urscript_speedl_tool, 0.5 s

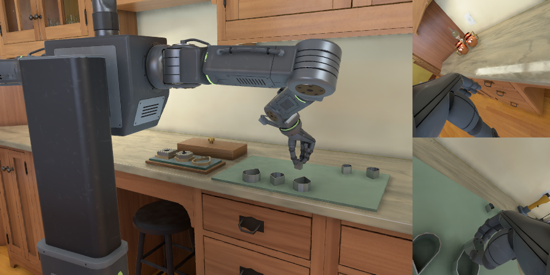R 280 311 1011, 1 100 -1, 83 0 55, 18, tips 13 25 104, 20 56 105, 5 54 105, -8 34 48, -18 35 43. L -647 202 1335, 0 100 0, 33 0 -94, 81, tips 13 10 103, 18 -89 104, 3 -90 105, -11 -90 102, -24 -88 86. Base. Camera 403, -1 22 98, 100 3 0

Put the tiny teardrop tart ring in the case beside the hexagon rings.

speedl(in_tool([0.177, -0.037, -0.001, -0.01, 0.01, -1.19]), a=5) # right
rq_move(246) # right
set_thumb([0.000, 0.000, 0.000]) # right
set_index([0.000, 0.000, 0.000]) # right
set_middle([0.000, 0.000, 0.000]) # right
set_ring([-0.002, 0.003, -0.001]) # right
set_little([0.000, 0.000, 0.000]) # right
speedl(in_tool([0.000, 0.000, 0.000, 0.00, 0.00, 0.00]), a=5) # left
rq_move(0) # left
set_thumb([0.000, 0.000, 0.000]) # left
set_index([0.000, 0.000, 0.000]) # left
set_middle([0.000, 0.000, 0.000]) # left
set_ring([0.000, 0.000, 0.000]) # left
set_little([0.000, 0.000, 0.000]) # left
set_base([0.000, 0.000, 0.000])
